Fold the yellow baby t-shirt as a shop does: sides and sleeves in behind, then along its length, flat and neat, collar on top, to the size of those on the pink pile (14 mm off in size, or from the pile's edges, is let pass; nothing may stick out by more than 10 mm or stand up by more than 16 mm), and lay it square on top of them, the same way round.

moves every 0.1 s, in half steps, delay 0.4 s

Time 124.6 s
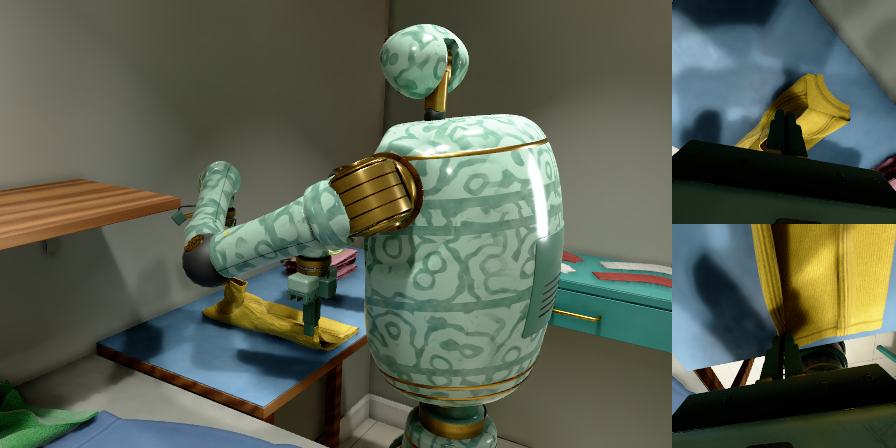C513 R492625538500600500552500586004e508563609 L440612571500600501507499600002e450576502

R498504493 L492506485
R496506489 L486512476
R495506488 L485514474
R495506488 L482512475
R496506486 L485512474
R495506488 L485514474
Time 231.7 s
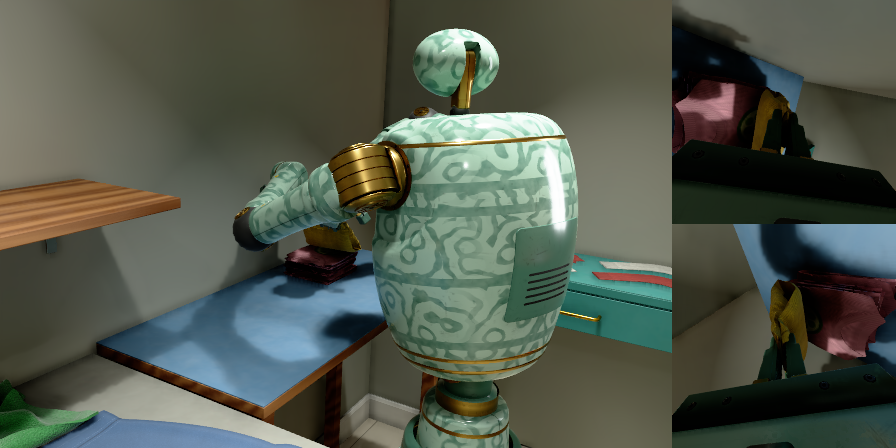C513 R504598657504563577465574442008e556529646 L482598671518566573535426558008e461577560

R512486520499500502500 L512484520499500502500
R512486520499500502500 L512486520
R513484521497500500500 L512486520499500502500
R512484523497500500500 L513484521499500502500
R510486519499500502500 L512486520499500502500
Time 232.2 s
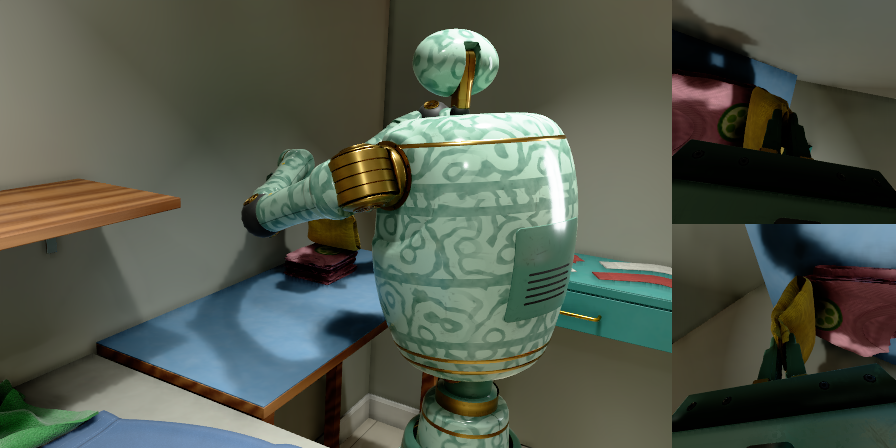C513 R507593663504565576464572441008e562525651 L485593677517568572535428560008e464572567

R507492511 L507490511499500502500
hold
hold
hold
hold
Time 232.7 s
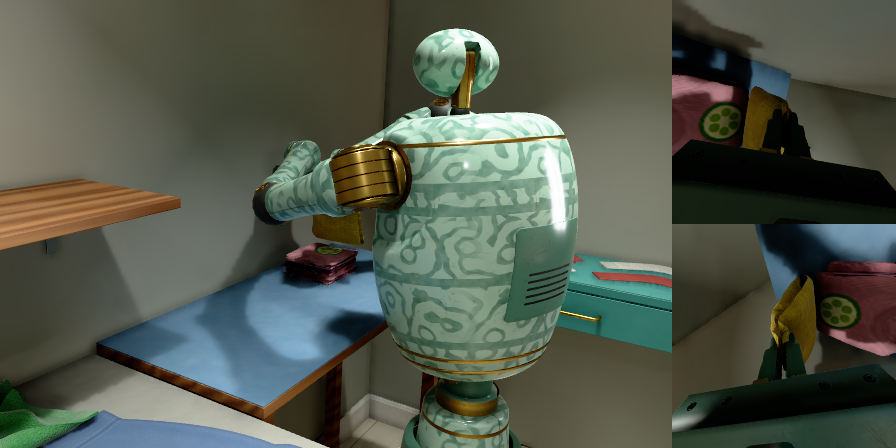C513 R510589669503566575463570439008e569524655 L488589683516569570536430561008e469567574

hold
hold
hold
hold
hold
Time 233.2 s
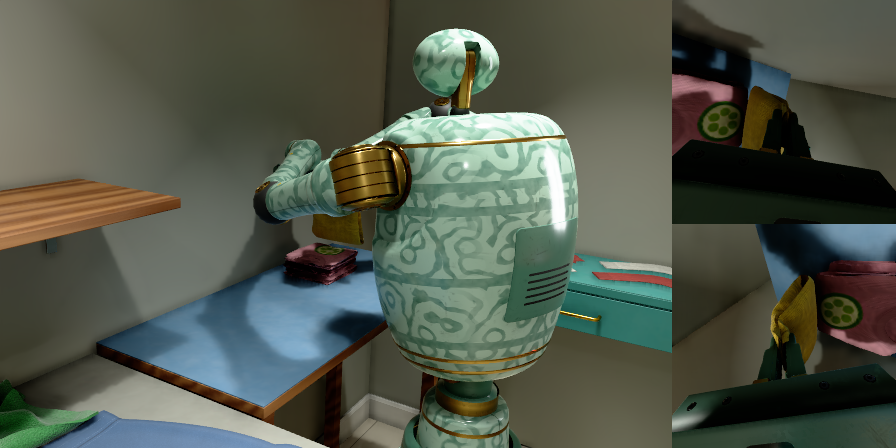C513 R510589670503566575463570439008e569524655 L488589682516569570537430561008e470566574

hold
hold
hold
hold
R501504498 L500504500
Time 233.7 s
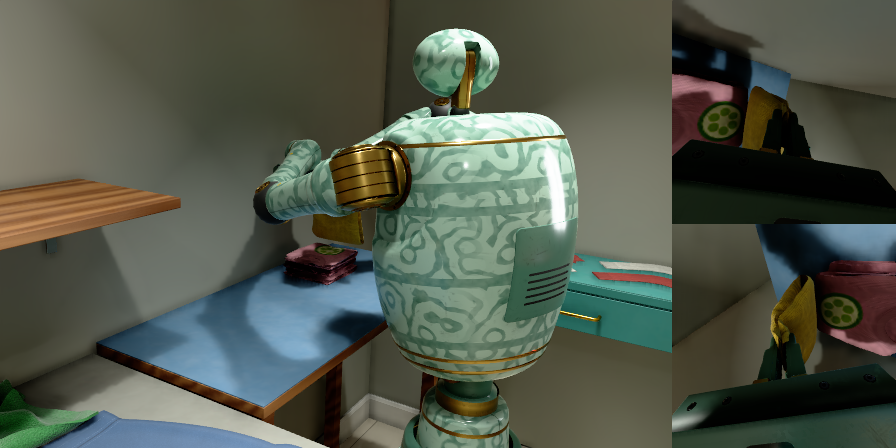C513 R510589670503566575463570439008e569524655 L488589682516569570537430561008e470566574

R501510498 L501510498
R501514498 L501514498
R500512497 L501512498
R498510493 L498510493
R495508488 L493508486
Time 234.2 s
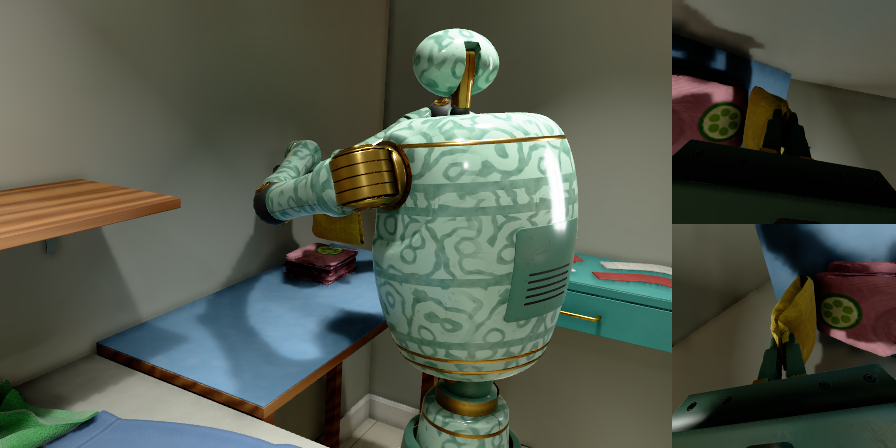C513 R510590669503566575463570439008e569524655 L488590683516569570537430561008e470567574

R492506485e487512494 L490508484501500498500
R492508485501500498500 L492508485
R492508485 L493508486503500500500
R492508485503500500500 L493508486
R493508484 L492508485501500498500
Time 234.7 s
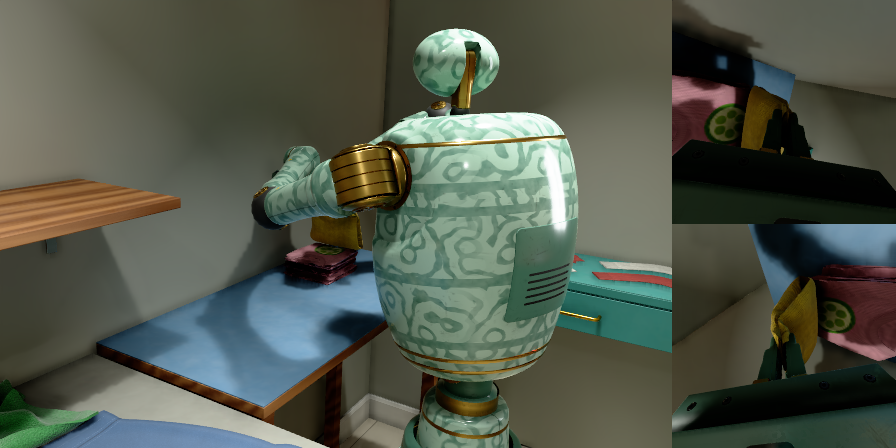C513 R509593668503566575463571439008e567526654 L487593681516569570536430561008e469569573

R493510484503500500500 L490510484503500497500
R491512482503500497500 L491510482
R490512484503500497500 L490510484503500500500
R490510484 L492512485504500498500
R493510484503500500500 L492512485
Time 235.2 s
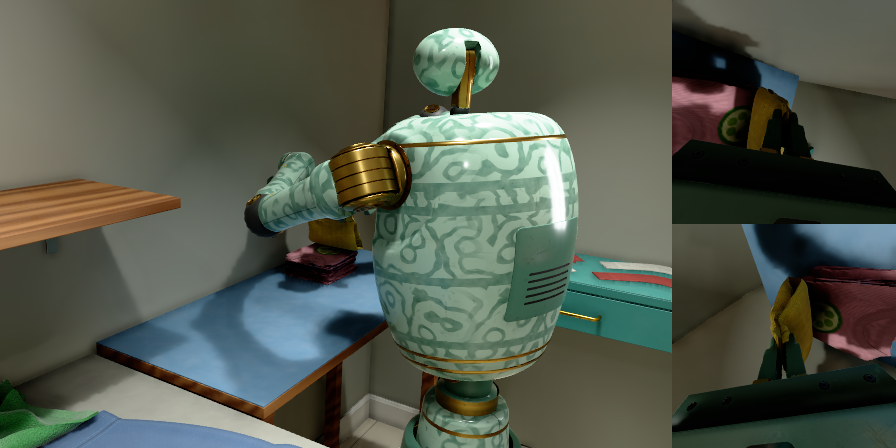C513 R507596664504565576464572441008e563528652 L485596677517568571536428560008e466572568

R492512485504500498500 L492512485501500498500
R493514486 L492514485503500497500
R493516486501500498500 L492516485
R493516486503500500500 L493516486503500500500
R492514485504500498500 L493514486504500498500
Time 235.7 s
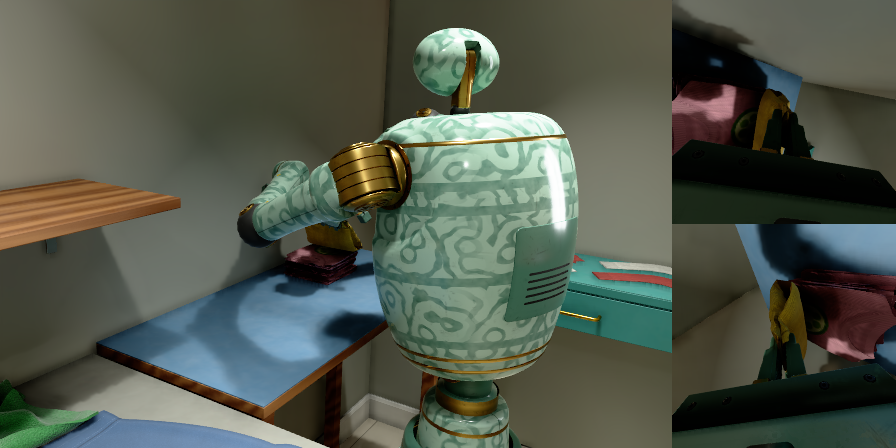C513 R504600659505563578465574442008e558530648 L482599672518566573535426558008e463576563

R492514485 L493514486
R493516486501500498500 L493516486501500498500
R496518489501498498500 L493516489504500498500
R496518489504498498500 L495518491
R496518489 L495518491503500500500
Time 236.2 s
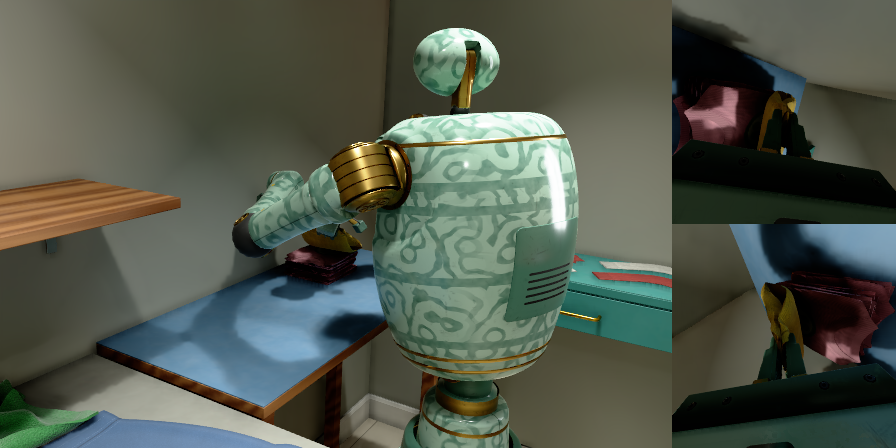C513 R502604656506561579466576444008e553533644 L480604669519564575533424556008e461580558

R495518491503500500500 L493518489503500500500
R495516491 L495518491503500497500
R495514491501500498500 L496514492
R496514492501500498500 L498514493501500498500
R498514493e494522495 L498514493503500500500
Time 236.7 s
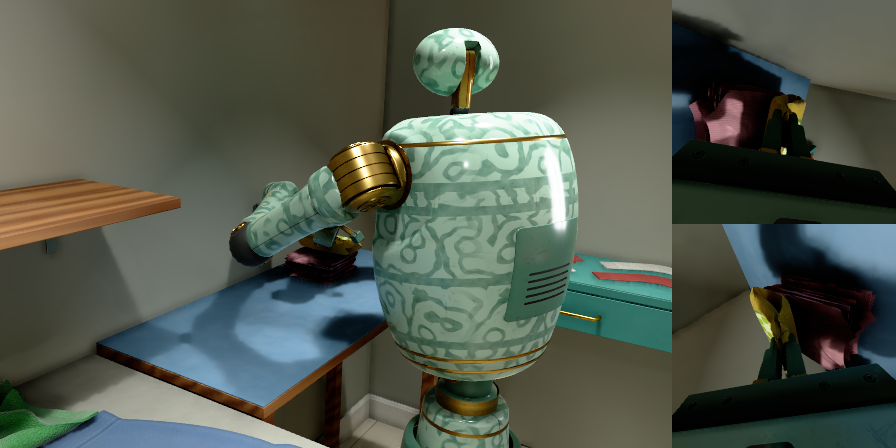C513 R500609653506559581468578446008e549538640 L478609666520562576533423554008e461583553

R497514495503500500500e497526497 L497514495
R497514495e498528496 L497514495
R498512493501500498500e500524497 L497512495501500498500
L499508494
hold
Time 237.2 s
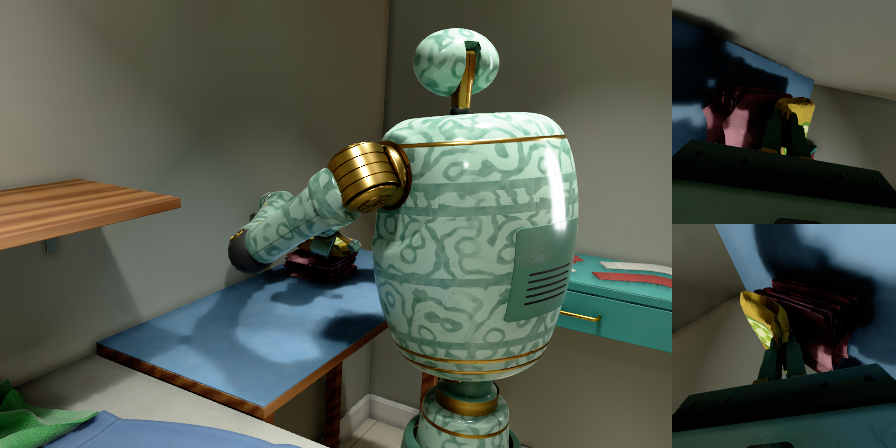C513 R499614651507558581468579447008e547542638 L477614664520560578531421553008e460586550

R500500500
hold
hold
hold
hold
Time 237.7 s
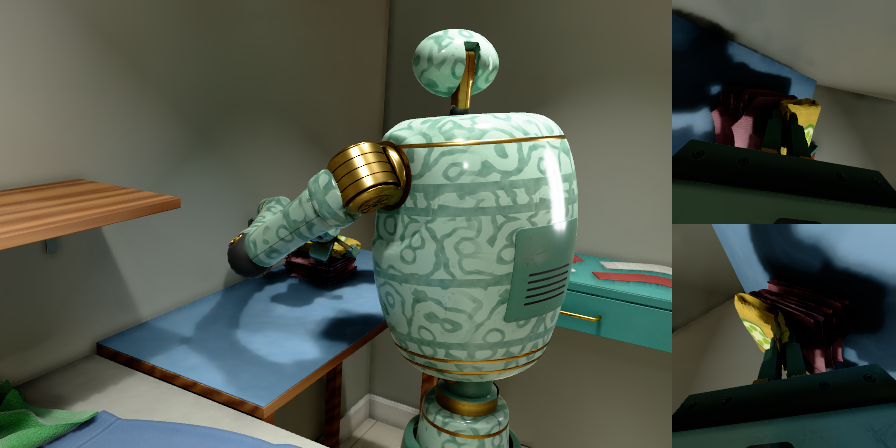C513 R498616650507557582469579448008e547547637 L476616663521559578531420552008e460588548

R500500497 L500500497
R498502496 L498502496
R497504495 L497504495
R497504495 L498502496
L500500497
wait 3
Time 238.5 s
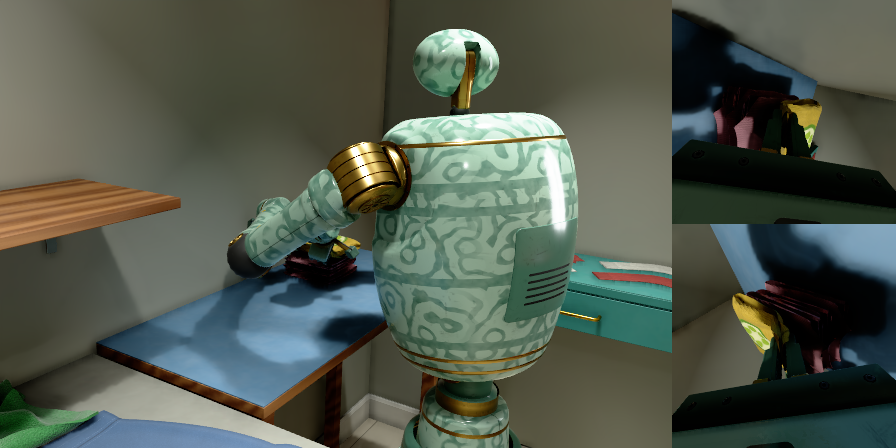C513 R498617649507557582469579448008e546548637 L476617662521559578531420552008e460588548

hold
R501498498 L500498500500500500496
R503496500500500500506 L500498500500500500506
R502496501 L502496501
R502496501500500500507 L502496501500500500507
R502496501 L502494501
R503496503500500500505 L503494503500500500505
R503494503 L503494503
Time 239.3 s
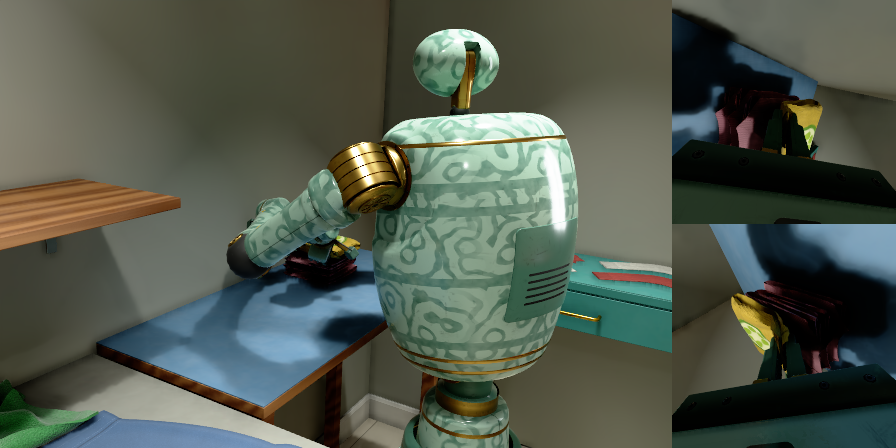C513 R498617649507557582469580448013e546548636 L476617662521559578531421552013e460588548

R503496503500500500505 L503494503500500500505
R502494501 L503494503
R502494501 L502496501
R498494496 L499494494
R495496488499500502500 L495494488
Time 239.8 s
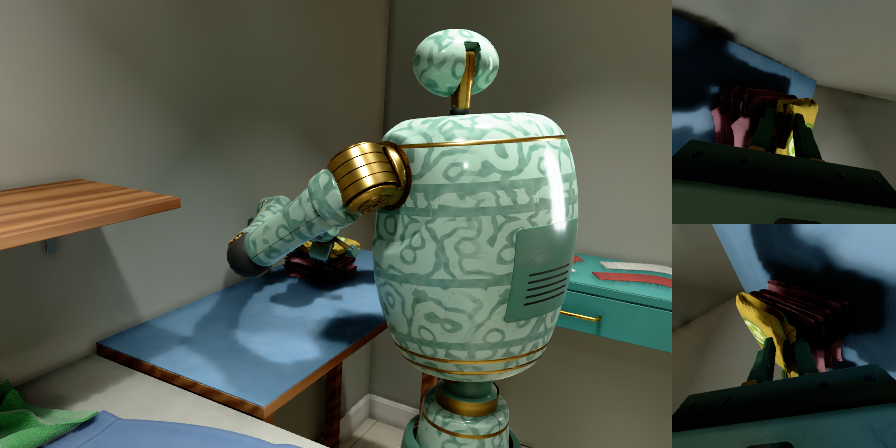C513 R498616649508557582469580448025e547547637 L476616663521559578531421552025e460588548

R490496484 L492498485499500502500
R492496485 L490498484
R493498486 L492496485
R493498484499500502503 L493496484500500500503
R493496484 L493498484499500502500
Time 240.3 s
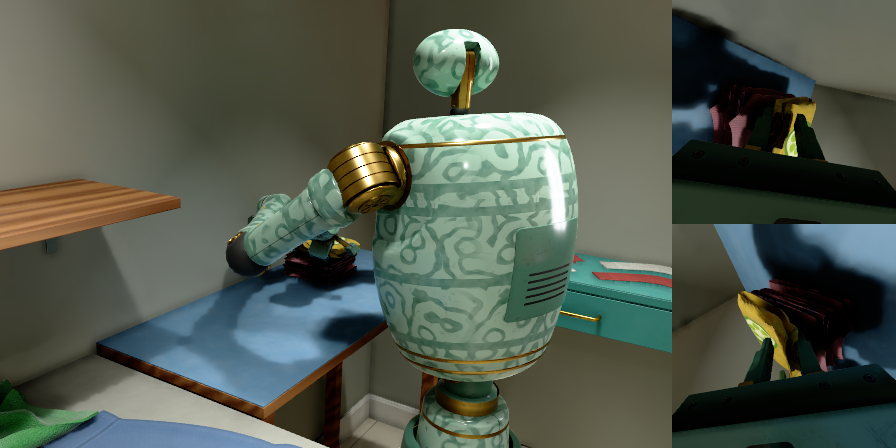C513 R498615649507557582469579447030e546546637 L476614662521559578531421552030e459587548

R492496485 L492496485
R490496484499500502500 L490496484497502500500
R491494480495500503500 L490494481496500502500
R491492480495500503500 L491492480495500503500
R491494480495500503500 L491494480495500503500
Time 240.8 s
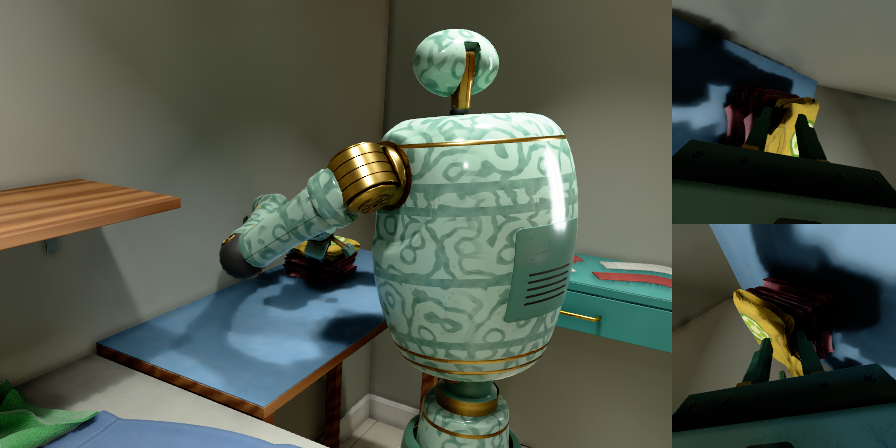C513 R496614645507558581468578447033e544546634 L473614657520560577532421553033e457587544

R491494480495500503500 L490494481495500503500
R491494480495500503500 L491494480495500503500
R491490480493500505500 L491490480493500505500
R493486481491500505500 L493486481491500508500
R494484482489500507500 L493484481489500507500
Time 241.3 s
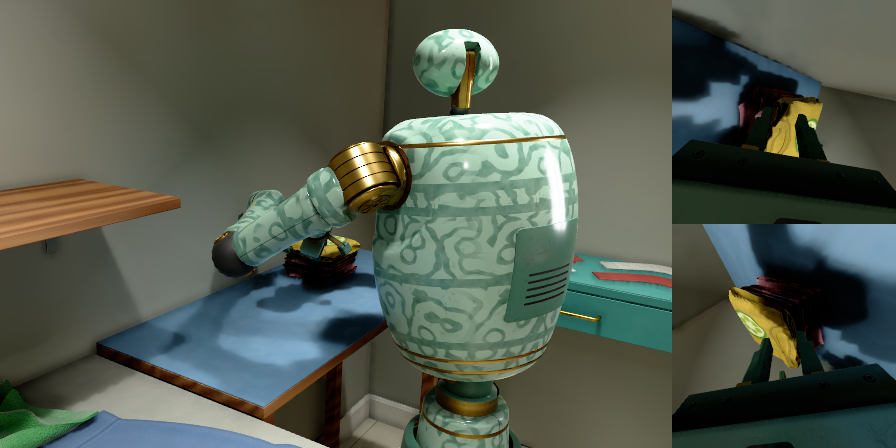C513 R493613640506561579467576444033e543545632 L471613653519563575533424556033e454585540

R494484482489500507500 L493484481489500507500
R493484481489500507500 L494484482489500507500
R494486482492500506500 L494484482491500505500
R498490490495500503500 L497490487495502503500
hold
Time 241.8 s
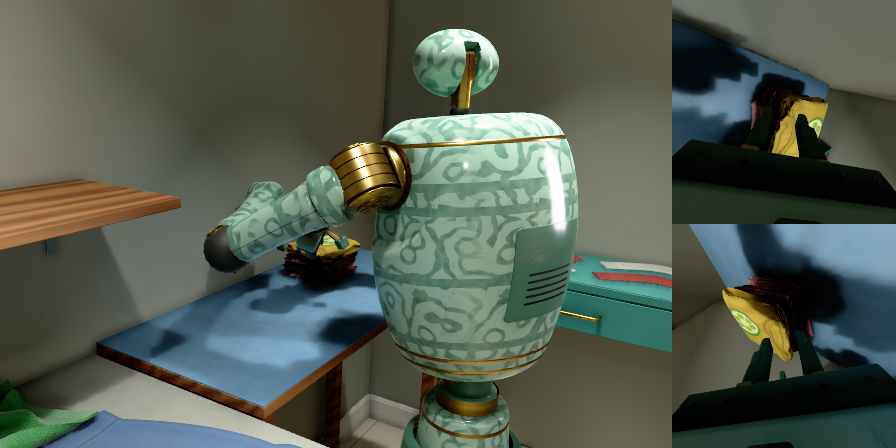C513 R490610634503567574463569438033e542542632 L468610647515570570537430562033e450581538

hold
hold
hold
hold
L503498500
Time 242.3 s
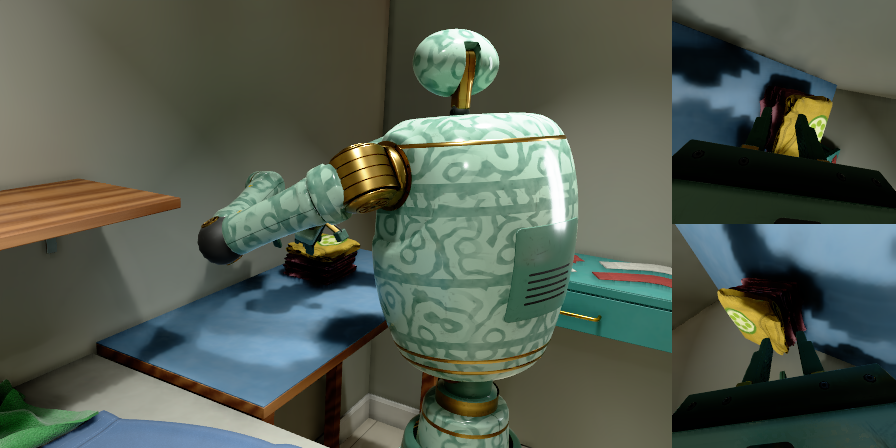C513 R489607631500572569460564434033e543540633 L467607643513575565540436566033e448578538

L504498501
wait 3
R508494515493496502500
R517490530486492501503
R522490539483490502500
R521490538483490502500
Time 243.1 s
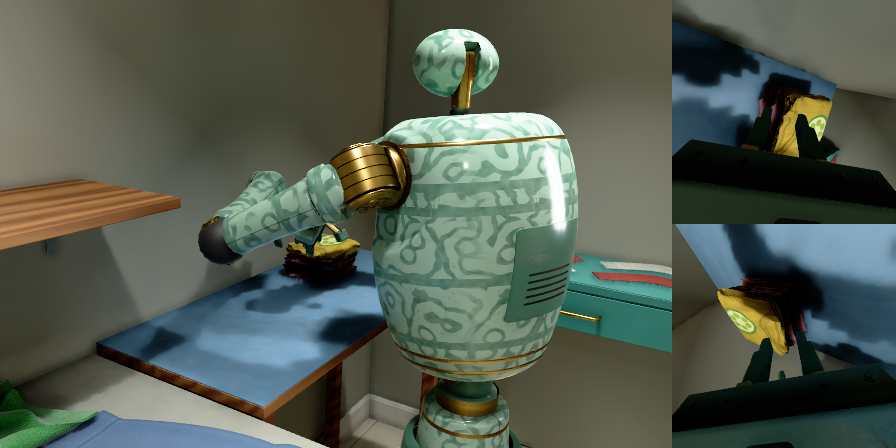C513 R489607631500572569460564434033e543540633 L467607644513575565540436566033e448578538

R520488535482492500500e556510552
R520488535482492500504
R520490535483492502500
R519490537484490500500
R513494534485480496500
